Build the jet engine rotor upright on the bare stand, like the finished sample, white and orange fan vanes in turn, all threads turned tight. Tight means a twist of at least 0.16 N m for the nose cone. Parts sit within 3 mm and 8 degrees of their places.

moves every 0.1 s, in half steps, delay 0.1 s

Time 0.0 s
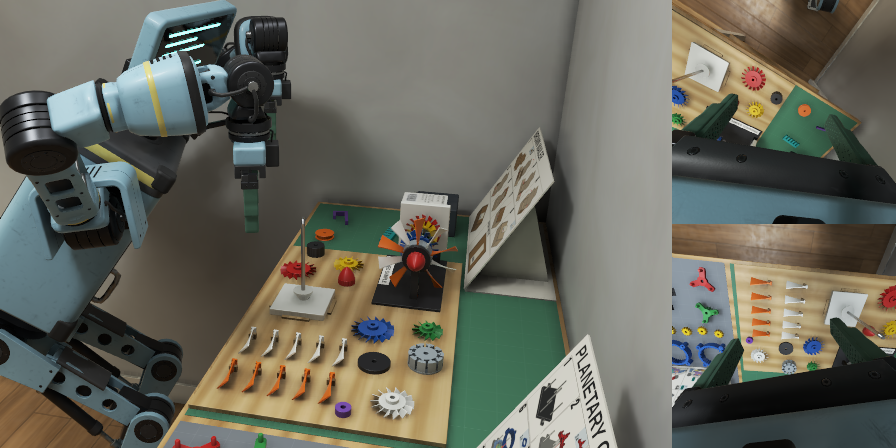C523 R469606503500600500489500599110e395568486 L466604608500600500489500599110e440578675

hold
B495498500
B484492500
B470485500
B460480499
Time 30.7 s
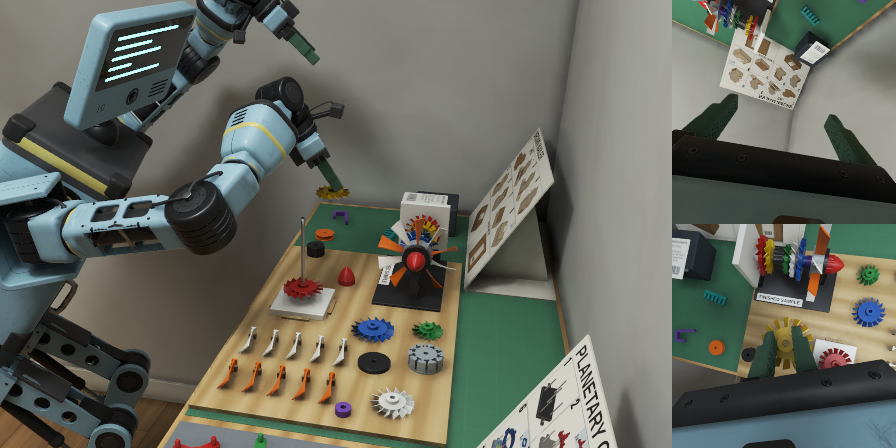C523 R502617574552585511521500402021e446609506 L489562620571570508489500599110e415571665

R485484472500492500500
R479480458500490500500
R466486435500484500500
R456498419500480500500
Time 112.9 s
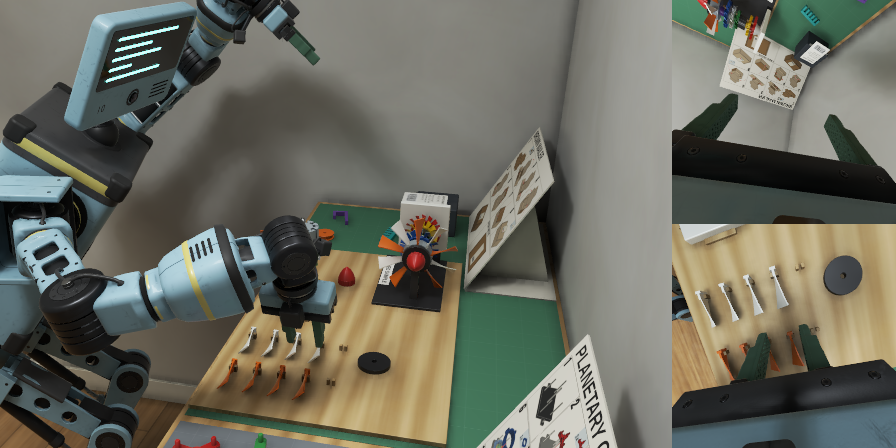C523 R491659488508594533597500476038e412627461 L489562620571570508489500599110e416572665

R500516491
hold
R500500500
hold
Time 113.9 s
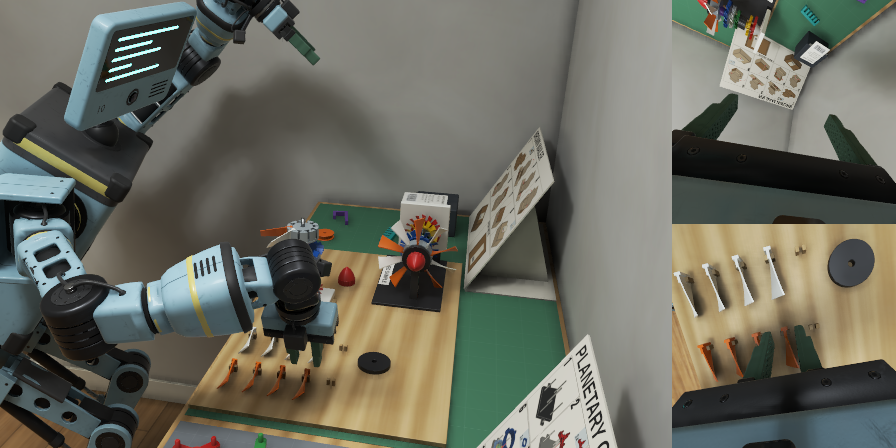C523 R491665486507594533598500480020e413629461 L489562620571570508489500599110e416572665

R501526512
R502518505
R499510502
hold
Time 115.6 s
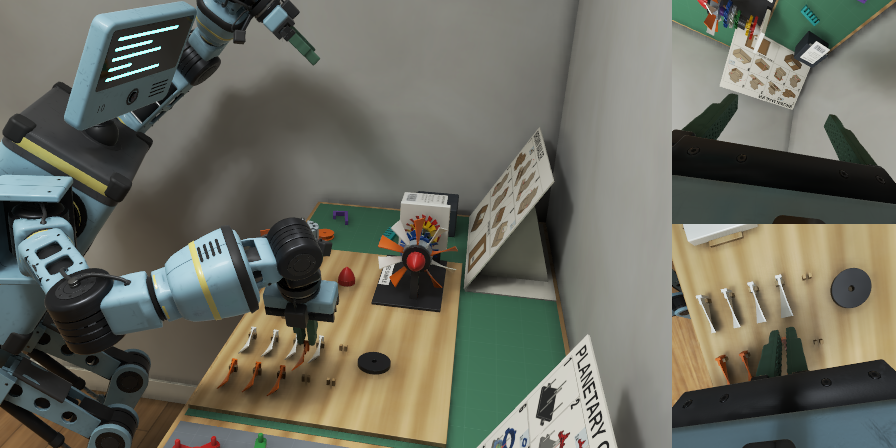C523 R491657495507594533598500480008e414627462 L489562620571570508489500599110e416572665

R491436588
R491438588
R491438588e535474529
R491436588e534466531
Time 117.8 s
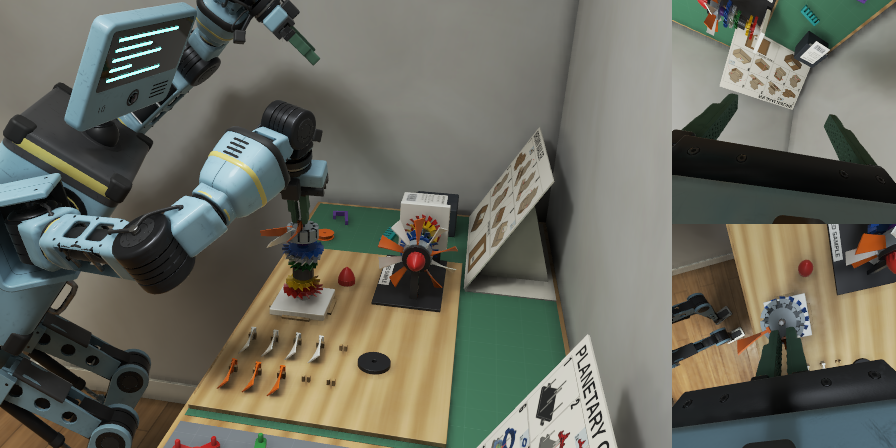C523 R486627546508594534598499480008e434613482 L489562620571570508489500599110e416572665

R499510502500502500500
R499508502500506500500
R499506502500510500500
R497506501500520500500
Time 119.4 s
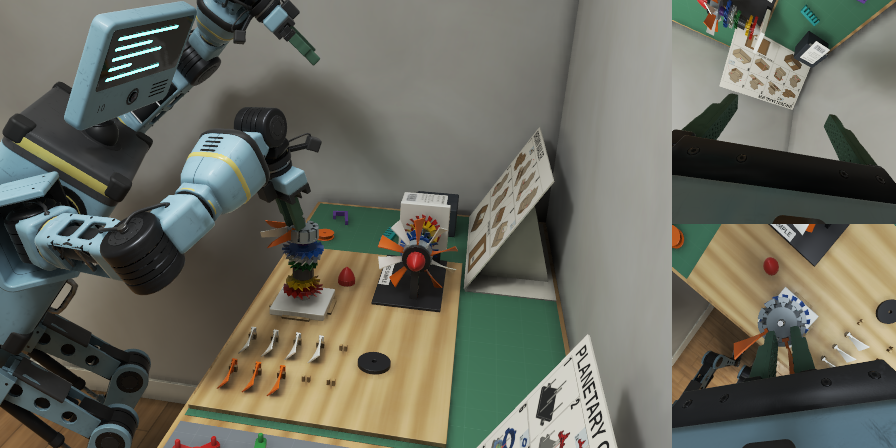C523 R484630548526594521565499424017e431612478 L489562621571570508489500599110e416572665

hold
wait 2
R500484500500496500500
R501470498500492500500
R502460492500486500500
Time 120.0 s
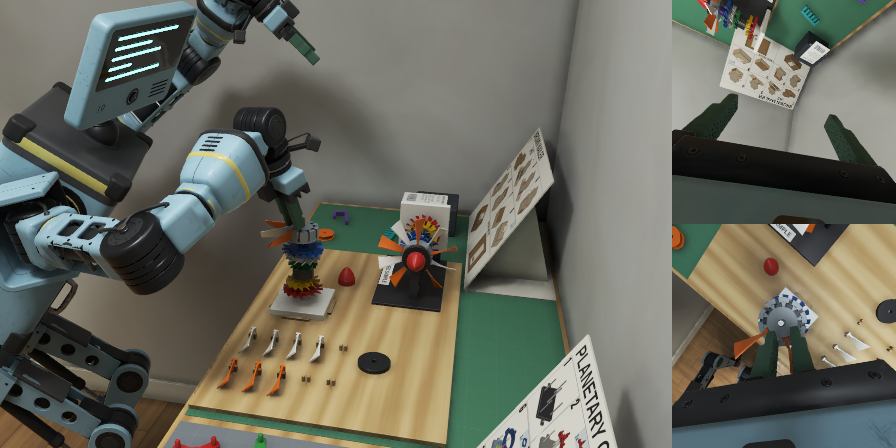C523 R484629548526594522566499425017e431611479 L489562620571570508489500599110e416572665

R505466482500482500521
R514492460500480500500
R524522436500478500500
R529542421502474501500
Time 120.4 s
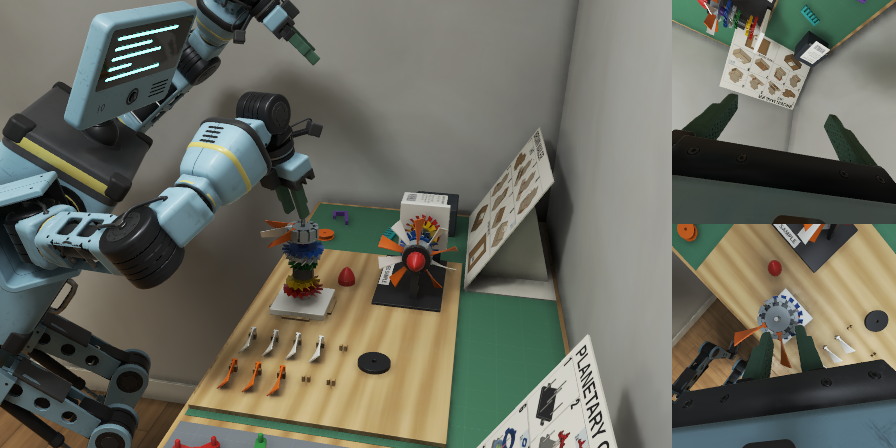C523 R485623543524594525575499434036e430610478 L489562621571570508489500599110e416572665

R531552417500472500500
R529566422500470500500
R525576430500470500500e476528472
R519586440500470500500e481532479
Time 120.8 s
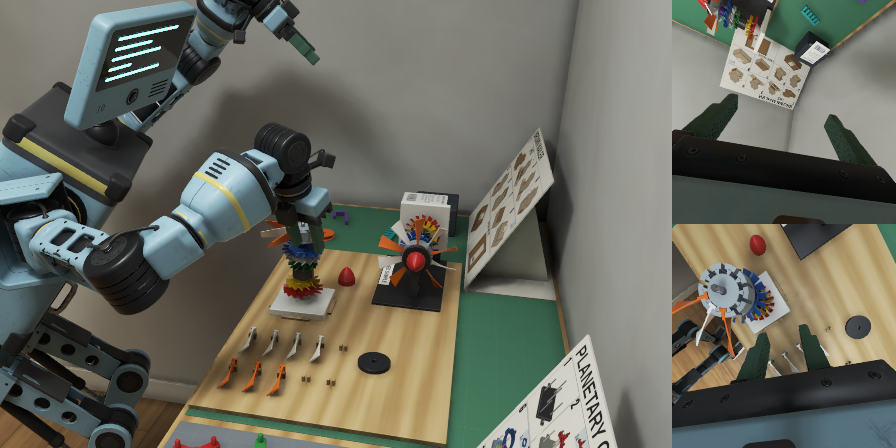C523 R492636524516594530588500453038e424619470 L489562620571570508489500599110e416572665

R518590448500470500500e484532483
R515594458500472500500e489536490
R512590463500476500500e493530492
R508568475501482498500e494524495
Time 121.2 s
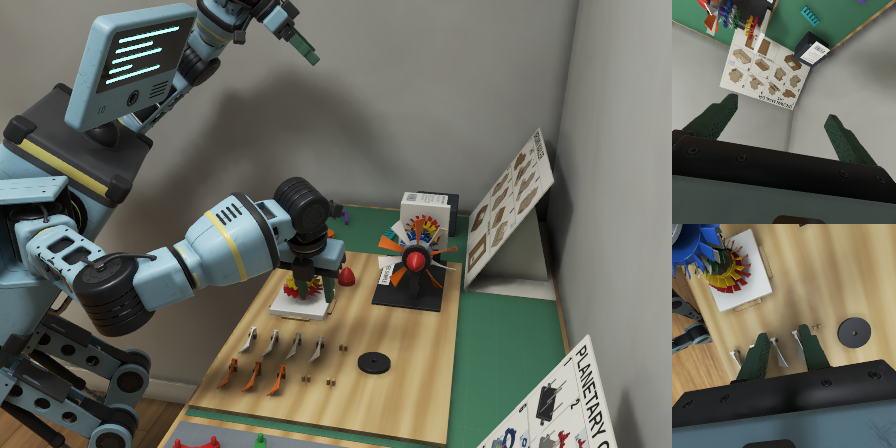C523 R495653515510594533595501470038e422625468 L489562620571570508489500599110e416572665

R504544484498488499500e496520498
R504516493e502502501
R500508500500498500500
hold
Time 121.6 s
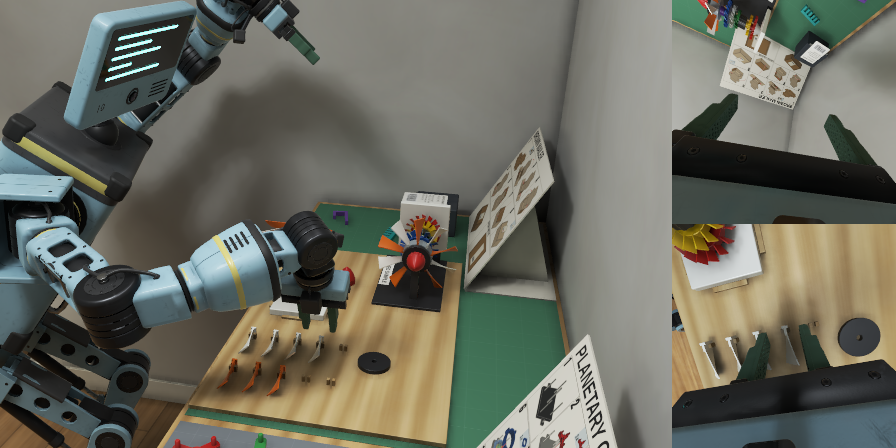C523 R496664511507594533598500480038e422628467 L489562620571570508489500599110e416572665

R500498500
R500500500500500500481
R502512510
R503524517
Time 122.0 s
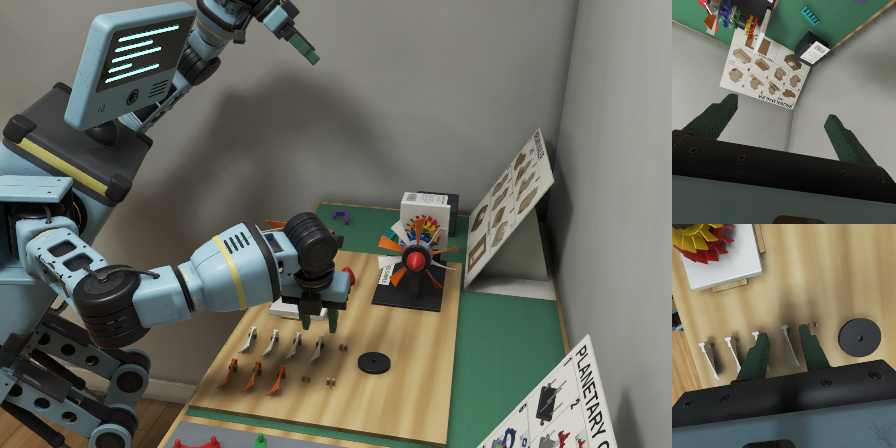C523 R496664511507594534598500480032e422628467 L489562620571570508489500599110e416572665

R503530517497500501500
R503526511
R501516507
hold
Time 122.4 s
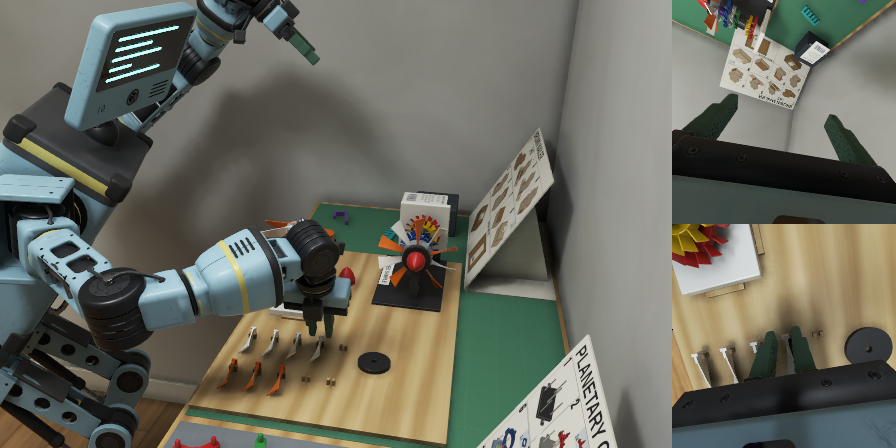C523 R497669514506594533598500480019e423630468 L489562620571570508489500599110e416572665

R500500500
R501500498500500500481
hold
hold
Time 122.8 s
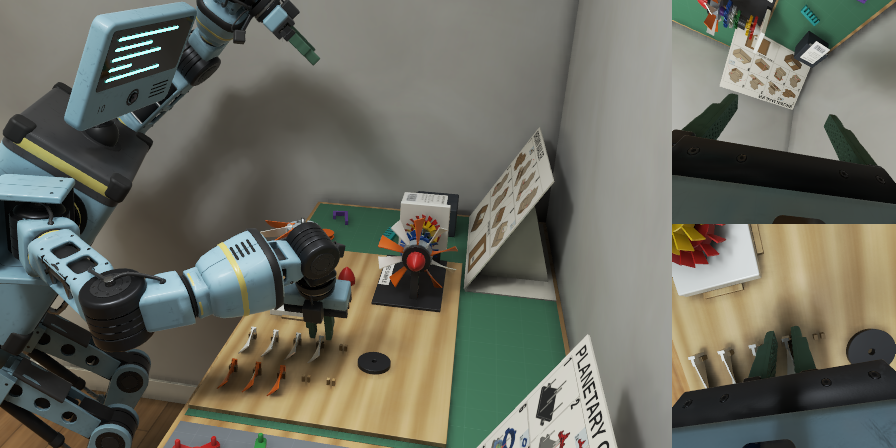C523 R497670514507594533598500480014e423630468 L489562620571570508489500599110e416572665

hold
hold
hold
R500486500
R499466502
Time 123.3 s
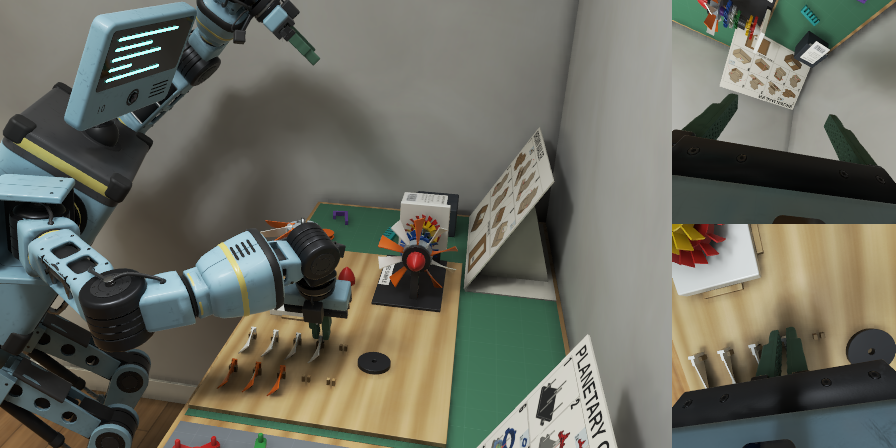C523 R497670514506594533598500480008e423630468 L489562620571570508489500599110e416572665

R498438508
R494416515
R491404522
R489402530
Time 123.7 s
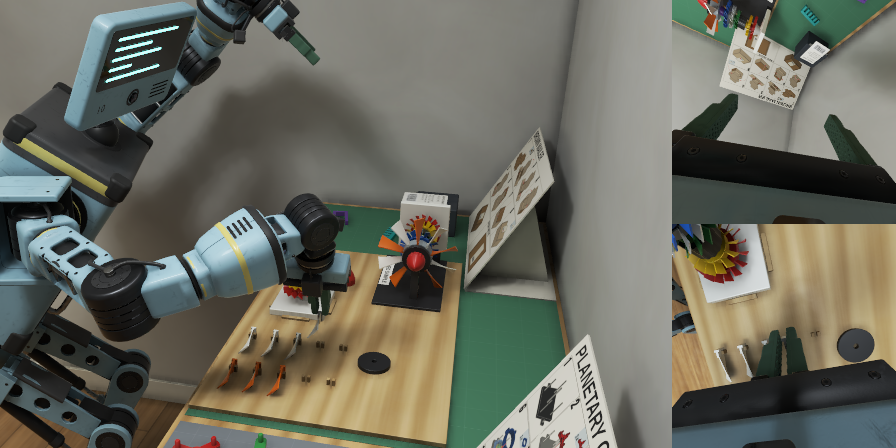C523 R496653517507594533598500480008e425625470 L489562620571570508489500599110e416572665

R487404538
R483408545
R480418557e519458525 Le500498500
R476426569
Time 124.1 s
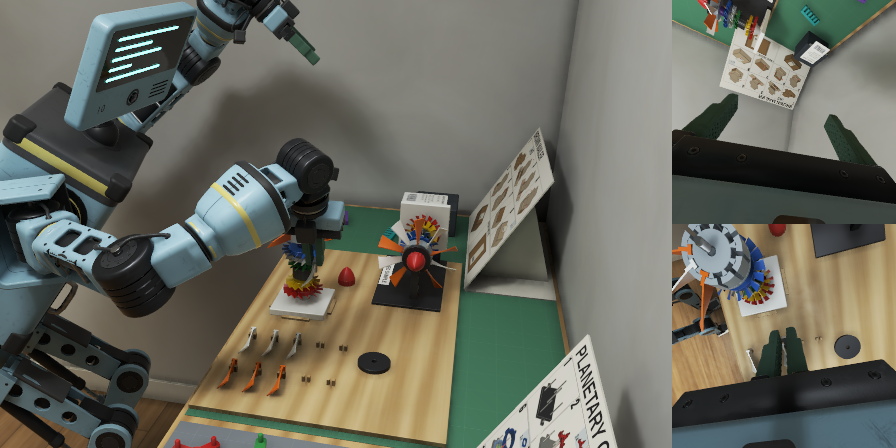C523 R493635525507594533598500480008e428619474 L489562620571570508489500599110e416572665

R474438577
R473450578
R478470565
R483490547
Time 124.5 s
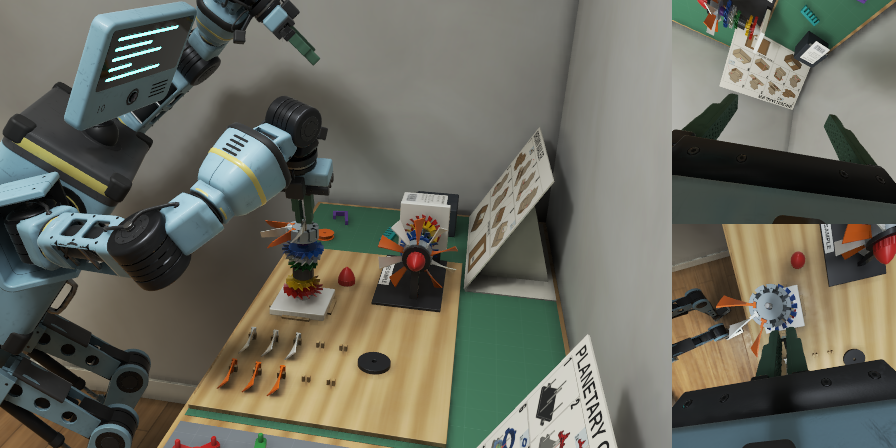C523 R488623541507594533598500480008e433611481 L489562621571570508489500599110e416572665

R490512524
R495522509
R500518500502500501500
hold
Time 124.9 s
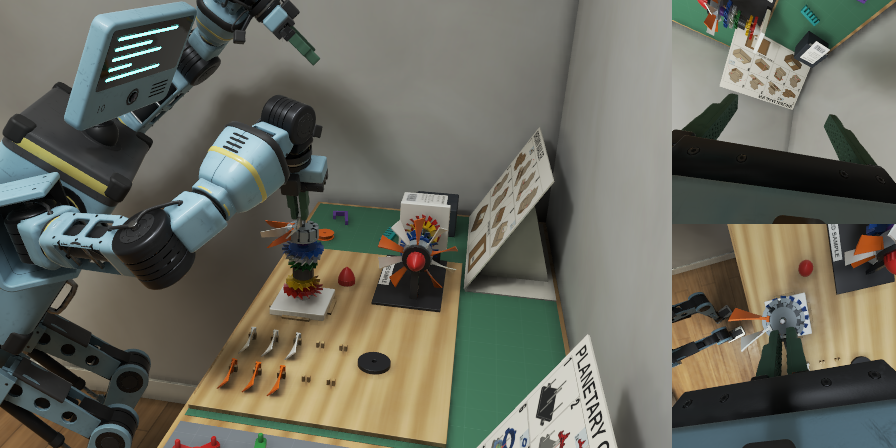C523 R486625546507594533598500480008e434612482 L489562620571570508489500599110e416572665

hold
hold
R500502500
R500506500501502498500
R502508501499502497500
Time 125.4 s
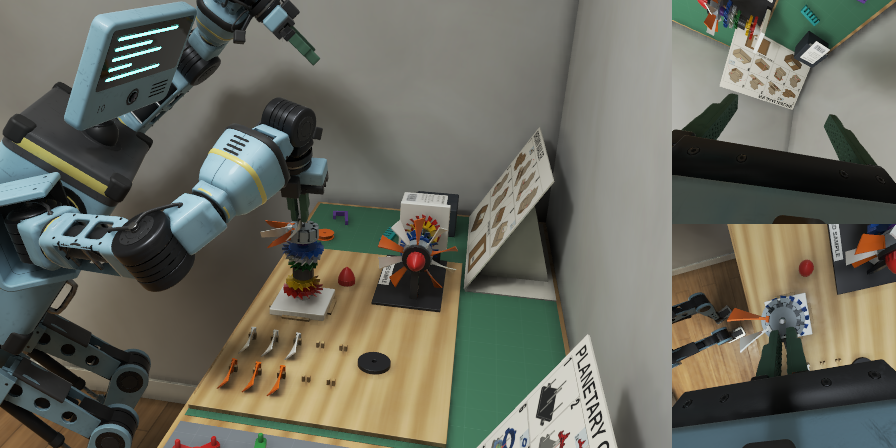C523 R486626546507594533598500480008e434612482 L489562620571570508489500599110e416572665

R500508500
R500510500
R500510500
R500510500500502500500
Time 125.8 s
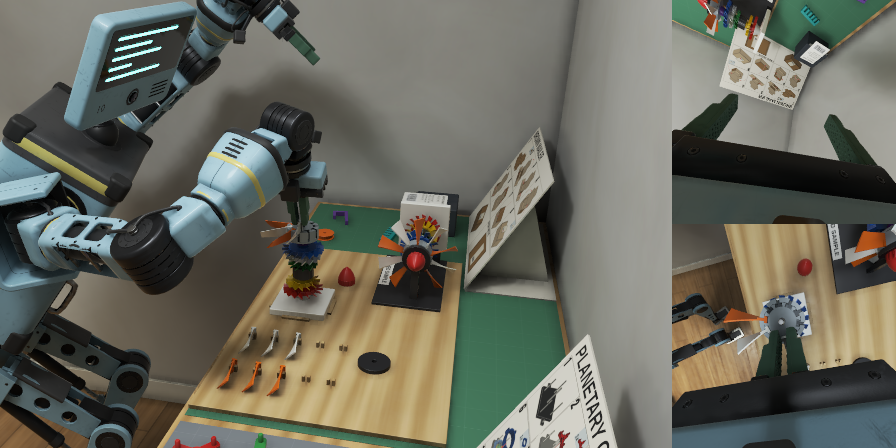C523 R486628546508594533598499479008e433613481 L489562621571570508489500599110e416572665

R499508502500508500500
R497506501500516500500
R495506502500526500500
R495504502502532501500
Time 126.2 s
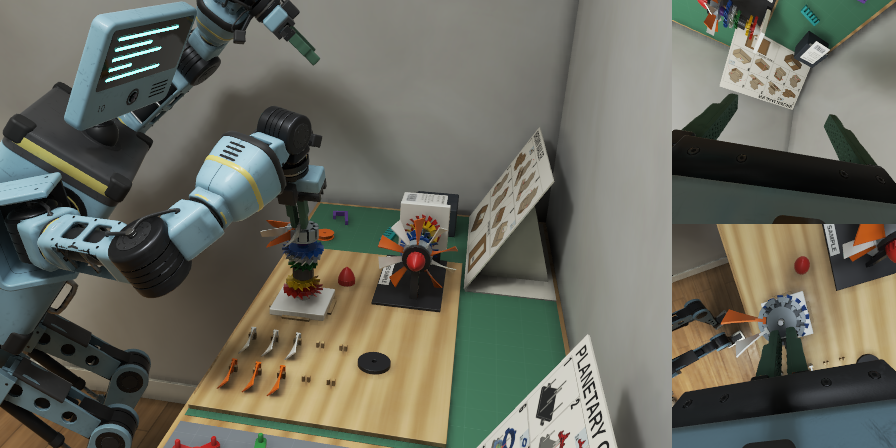C523 R486629546511594532596499471008e433614480 L489562620571570508489500599110e416572665

R496504503500534500500
R496502503500534500500e489492490
R495502502500534500500
R495500502500536500500
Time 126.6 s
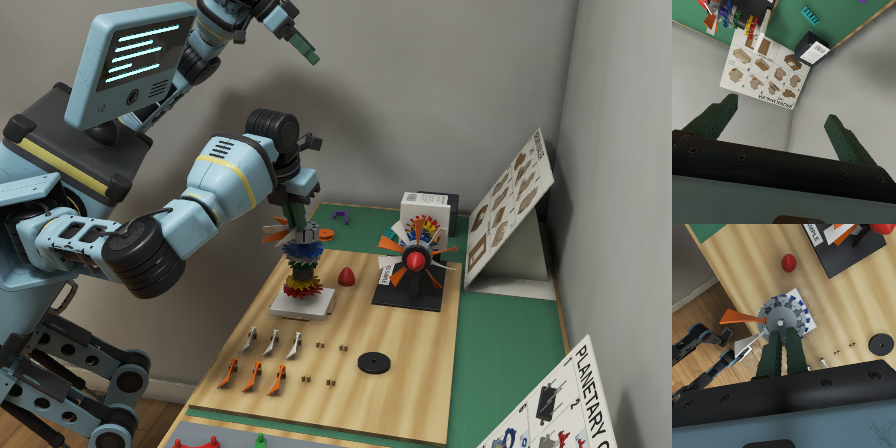C523 R485630547519594529585499448008e431613478 L489562621571570508489500599110e416572665

R496500503500536500500
R496500503500532500500
R496500503500526500500
R499500502500518500510
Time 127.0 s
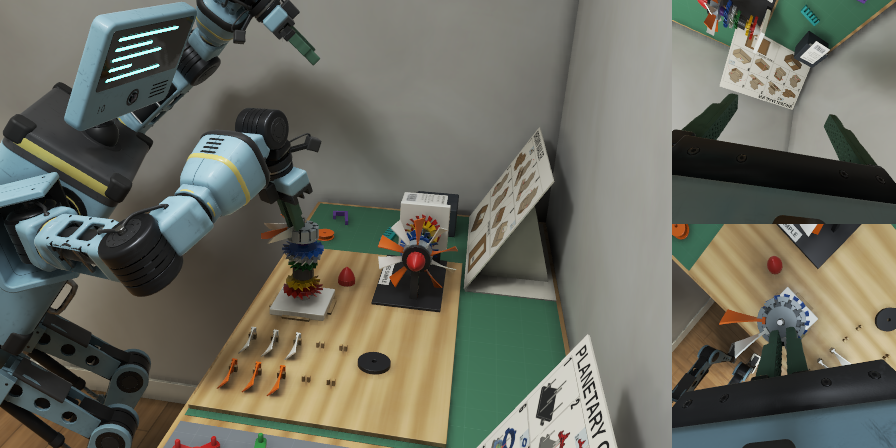C523 R484630547525594523570499428008e430612478 L489562620571570508489500599110e416572665

R500500500500508500509
R500500500
hold
hold
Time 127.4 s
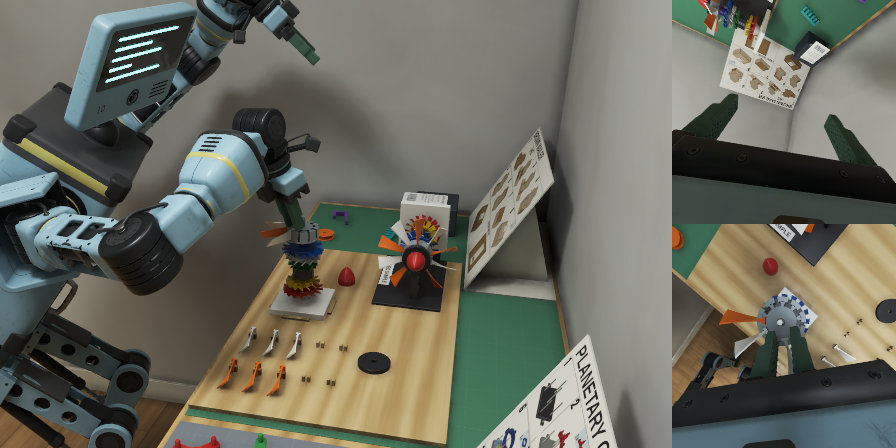C523 R484630547527594522565499424017e430612478 L489562620571570508489500599110e416572665

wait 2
R500484500500498500500
R498468499500494500500
R499458488500488500500
R498464472500484500521
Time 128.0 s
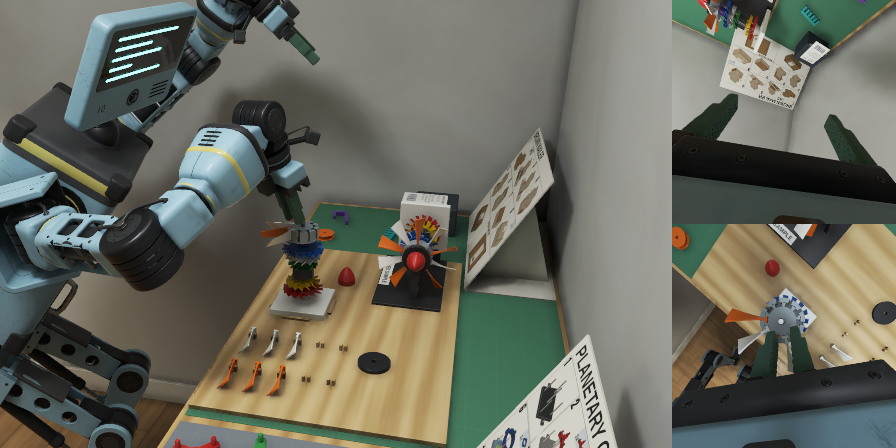C523 R484624546526594523569499427017e430610479 L489562621571570508489500599110e416572665

R498488443500482500500
R497516418500480500500e461520453
R497530400500478500500e451524446
R496534394500476500500
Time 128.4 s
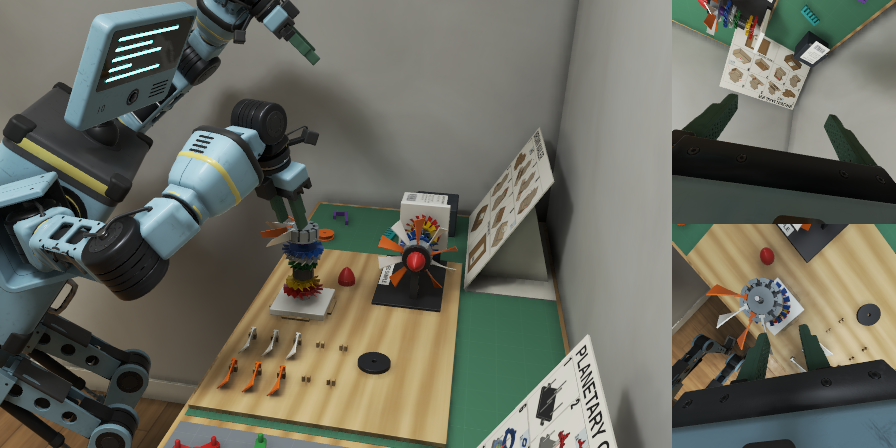C523 R483626530522594527579499438038e423613470 L489562620571570508489500599110e416572665

R495540396499476502500
R496548399499474502500
R496556406500474500500
R496566412500474500500
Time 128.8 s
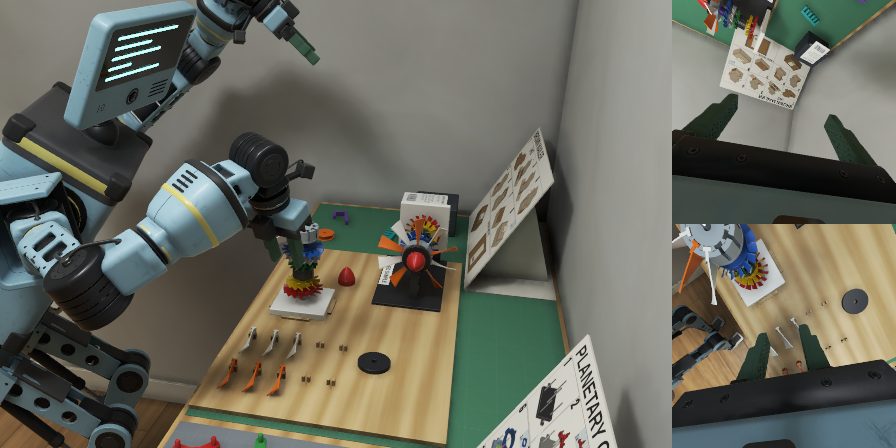C523 R482634511516594530588500452038e415618463 L489562621571570508489500599110e416572665

R495576421500476500500
R498584429500476500500
R498588438500476500500
R498586447500478500500
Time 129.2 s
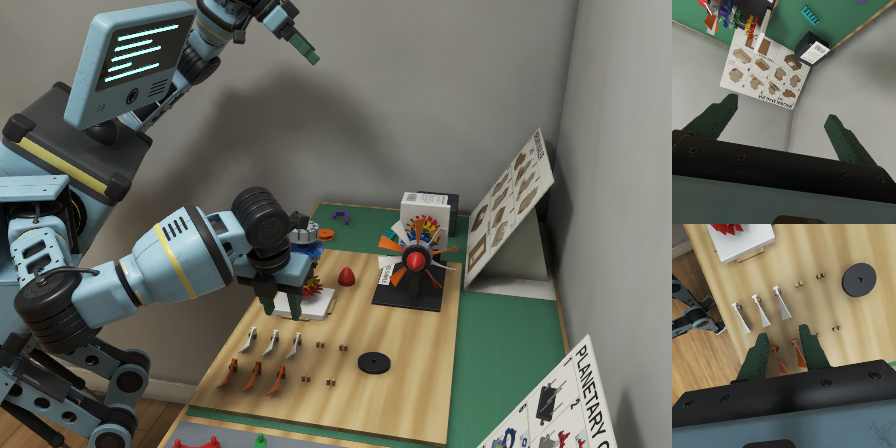C523 R481653493510594533596500471038e405625457 L489562620571570508489500599110e416572665

R497566462498484499500
R498544477498490499500
R499520488500494500500
hold
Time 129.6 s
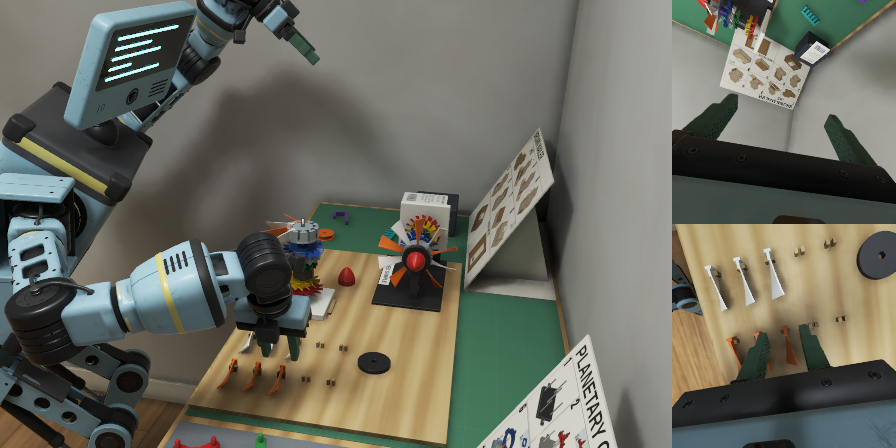C523 R480664487507594534598500480038e403627455 L489562620571570508489500599110e416572665

hold
hold
hold
R501506507500500500481
R501514512
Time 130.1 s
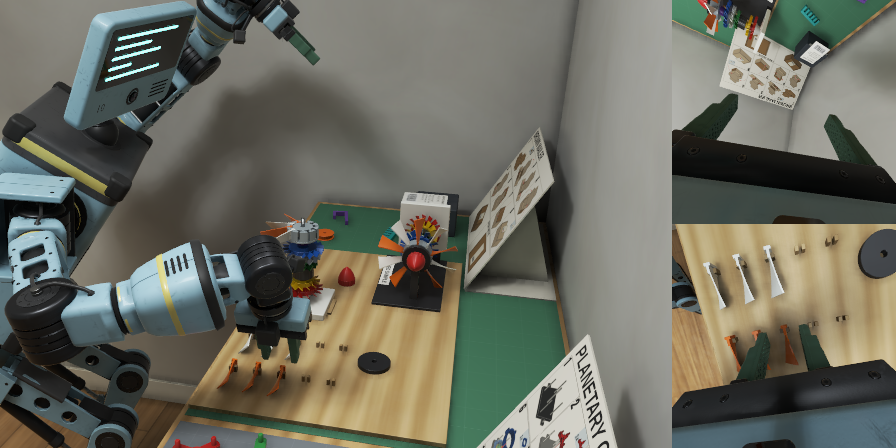C523 R481664488507594534598500480033e403628456 L489562620571570508489500599110e416572665

R502522514
R503524515498502499500
R503524513
R501518507
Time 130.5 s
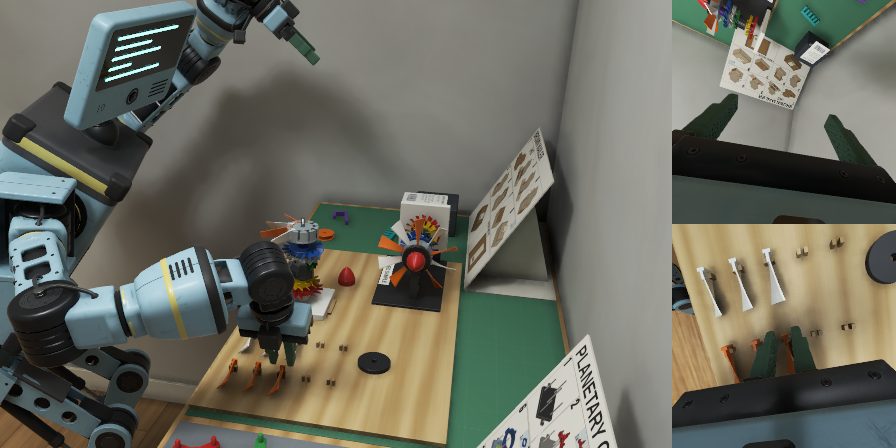C523 R481668491507594533598500480019e403628456 L489562620571570508489500599110e416572665

R499510502
R500504500e498494499
hold
R500498500500500500481
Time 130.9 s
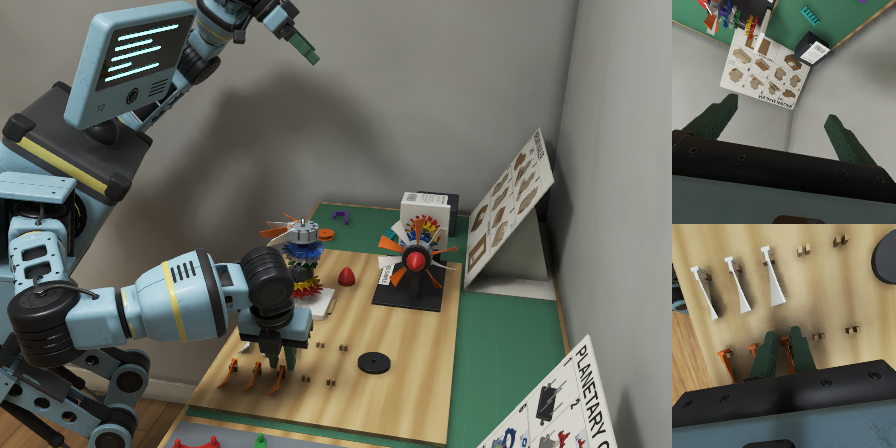C523 R481670491507594533598500479019e403629456 L489562620571570508489500599110e416572665

R500500500
hold
hold
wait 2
R500486500
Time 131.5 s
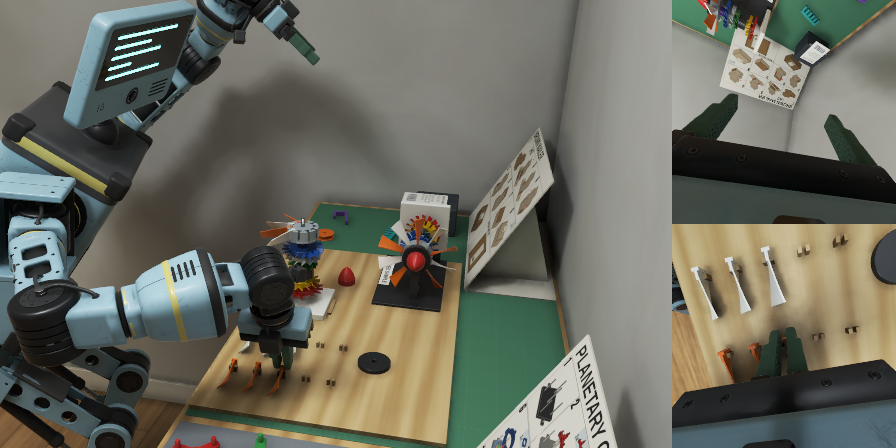C523 R481670491507594533598500479008e403628456 L489562620571570508489500599110e416571665

R501466503
R502444521
R503430542
R506428564
